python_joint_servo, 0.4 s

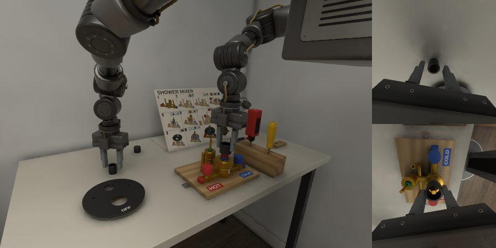R joints 83 -12 -120 98 -62 -10 93, 363 36 130, -1 0 -100, -96 -27 1, 40. L joints 71 24 -117 46 -52 10 -105, 594 355 33, 0 0 -100, -70 -71 1, 46. Torso joints 918. Base. Camera -74 506 386, 79 -54 -29, -56 -83 4
right.servo_j([1.456, -0.204, -2.095, 1.704, -1.087, -0.167, 1.622])
right.gripper.move(0.040)
left.servo_j([1.236, 0.421, -2.041, 0.811, -0.913, 0.166, -1.830])
left.gripper.move(0.046)
torso.move(0.918)
base.move(0.000, 0.000, 0.000)

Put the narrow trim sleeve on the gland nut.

right.servo_j([1.404, -0.201, -2.103, 1.655, -1.086, -0.197, 1.579])
right.gripper.move(0.037)
left.servo_j([1.220, 0.405, -2.049, 0.772, -0.900, 0.181, -1.839])
left.gripper.move(0.026)
torso.move(0.919)
